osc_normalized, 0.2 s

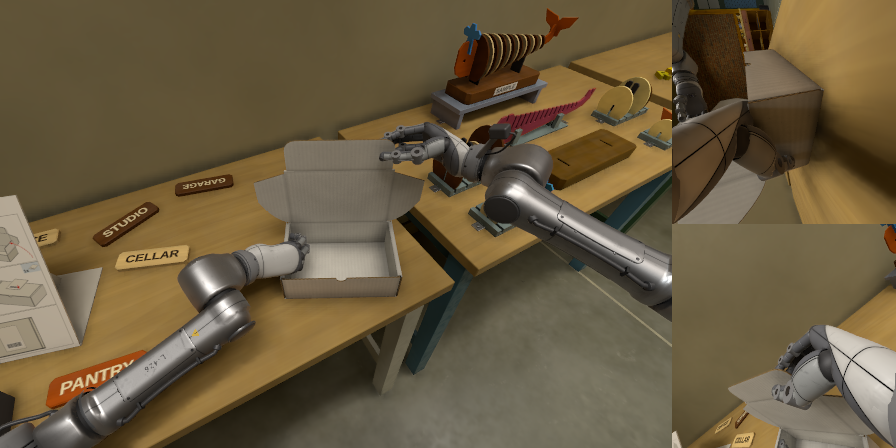R 662 -98 274, -2 98 -21, 100 2 0, 16, tips 16 33 134, 25 64 135, 6 66 135, -11 60 132. L 610 106 45, 85 2 -52, -2 100 0, 5, tips 17 -40 134, 24 -61 134, 7 -61 134, -11 -61 131. Base. Head 0 47. Camera 134 -1 636, 68 0 -73, -1 -100 0

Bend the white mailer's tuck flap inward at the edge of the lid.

[0.000, 0.000, 0.000, 0.000, 0.000, 0.000, 0.83, 0.005, 0.014, 0.000, 0.000, -0.020, 0.000, 0.000, -0.016, 0.000, 0.000, -0.018, 0.000, 0.000, 0.000, 0.000, 0.000, 0.000, 0.000, 1.00, 0.000, 0.000, 0.000, 0.000, 0.000, 0.000, 0.000, 0.000, 0.000, 0.000, 0.000, 0.000, 0.000, 0.000, 0.000, 0.000, 0.000]
